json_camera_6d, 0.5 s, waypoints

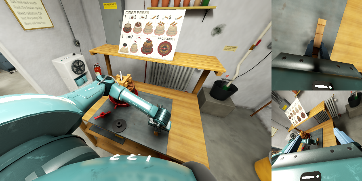R 365 92 -10, 4 -36 93, 90 41 12, 110. L 136 224 561, 12 53 84, 93 24 -28, 22. Base. Head 32 40. Camera 587, 0 -76 -65
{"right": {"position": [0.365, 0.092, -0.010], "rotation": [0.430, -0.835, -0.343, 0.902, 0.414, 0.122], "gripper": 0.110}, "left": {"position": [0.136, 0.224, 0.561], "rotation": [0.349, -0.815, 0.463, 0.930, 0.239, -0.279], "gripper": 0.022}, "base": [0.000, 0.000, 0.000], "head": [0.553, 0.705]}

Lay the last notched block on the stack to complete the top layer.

{"right": {"position": [0.365, 0.092, -0.010], "rotation": [0.430, -0.835, -0.343, 0.902, 0.414, 0.121], "gripper": 0.110}, "left": {"position": [-0.003, 0.089, 0.511], "rotation": [0.349, -0.814, 0.464, 0.930, 0.240, -0.279], "gripper": 0.000}, "base": [0.000, 0.000, 0.000], "head": [0.552, 0.704]}
